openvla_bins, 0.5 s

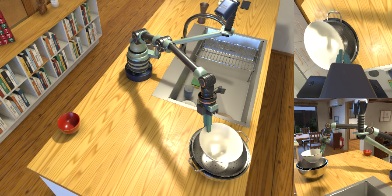R 255 128 994, 15 82 55, -50 -41 76, 3. Camera 1968, -1 -66 -76

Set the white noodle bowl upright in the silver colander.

142 146 150 127 134 130 1
